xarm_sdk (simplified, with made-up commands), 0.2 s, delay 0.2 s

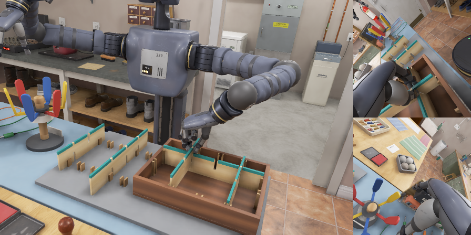R 550 -284 303, 0 0 -100, 100 0 0, 96, tips 15 -12 123, 21 106 124, 4 106 125, -13 107 122, -28 104 102. L 496 305 102, 5 -6 -100, 8 100 -5, 3, tips 15 -38 125, 24 -56 125, 7 -56 125, -10 -43 56, -22 -42 51. Camera 1166 475 513, -86 -29 -42, -35 93 7
right.set_servo_cartesian([549.9, -283.7, 303.0, -180.0, 0.0, 90.0])
right.set_gripper_position(850)
right.move_thumb(14.9, -12.0, 123.1)
right.move_index(21.1, 105.6, 124.2)
right.move_middle(3.9, 106.3, 125.3)
right.move_ring(-12.5, 106.7, 121.6)
right.move_little(-28.1, 104.4, 102.2)
left.set_servo_cartesian([496.0, 305.4, 101.7, -177.0, 3.2, 175.5])
left.set_gripper_position(27)
left.move_thumb(14.9, -37.8, 124.7)
left.move_index(23.6, -56.2, 125.3)
left.move_middle(7.3, -55.5, 125.2)
left.move_ring(-9.9, -42.8, 56.0)
left.move_little(-21.8, -42.0, 50.8)

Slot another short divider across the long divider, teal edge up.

right.set_servo_cartesian([549.8, -283.8, 303.1, -180.0, 0.0, 89.9])
left.set_servo_cartesian([495.9, 305.4, 101.6, -177.0, 3.3, 175.5])
left.set_gripper_position(113)
left.move_thumb(14.8, -33.1, 124.6)
left.move_index(23.6, -59.6, 125.2)
left.move_middle(8.2, -60.3, 125.0)
left.move_ring(-9.9, -42.3, 59.5)
left.move_little(-21.8, -40.5, 54.3)
